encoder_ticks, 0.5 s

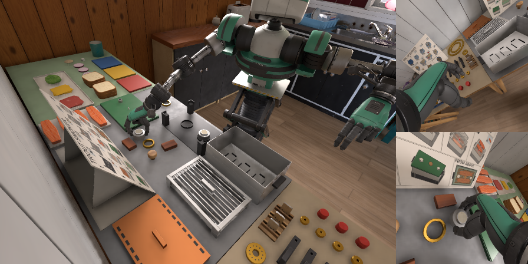R joints 63 27 -45 66 14 -93 79, 657 -311 25, 0 1 -100, 50 -87 -1, 45, tips 16 16 124, 24 76 125, 6 76 125, -10 40 64, -21 39 57. L joints 87 91 -62 110 93 -69 4, 476 397 235, 0 0 -100, -97 26 0, 64, tips 15 -7 125, 24 -86 126, 6 -86 125, -10 -40 66, -22 -39 59. Torso joints 229. Base. Camera 1133 233 638, -67 -36 -65, -52 85 7
2763,2358,1541,2802,2208,990,2952,45,16,16,124,24,76,125,6,76,125,-10,40,64,-21,39,57,3037,3086,1347,3294,3109,1259,2096,64,15,-7,125,24,-86,126,6,-86,125,-10,-40,66,-22,-39,59,229,0,0,2048

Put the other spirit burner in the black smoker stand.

2802,2372,1557,2851,2224,917,2926,30,17,43,118,23,61,122,6,62,121,-10,40,59,-21,40,53,3037,3087,1347,3294,3109,1259,2096,65,15,-6,124,24,-86,126,6,-86,125,-10,-40,65,-21,-39,59,229,0,0,2048
